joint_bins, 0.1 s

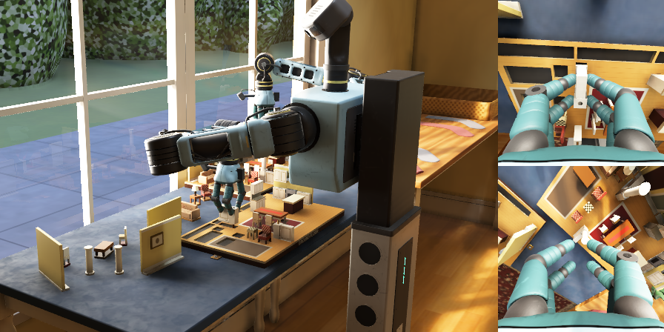R joints 94 66 -81 95 -87 102 -108, 482 -359 201, 0 0 -100, 73 -69 0, 16, tips 19 -17 131, 19 16 131, -19 16 131, -19 -17 131. L joints 76 33 -90 122 -103 90 2, 340 56 59, -1 0 -100, 4 -100 0, 9, tips 19 13 130, 19 -12 130, -19 -16 130, -19 14 131. Torso joints 649. Base. Camera -652 1514 671, 52 -81 -27, -84 -54 1

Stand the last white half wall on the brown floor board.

128 128 128 128 128 128 128 39 128 128 128 128 128 128 128 128 128 128 128 128 127 128 127 128 127 127 128 0 128 128 128 128 128 128 128 128 128 128 128 128 128 128 128 128
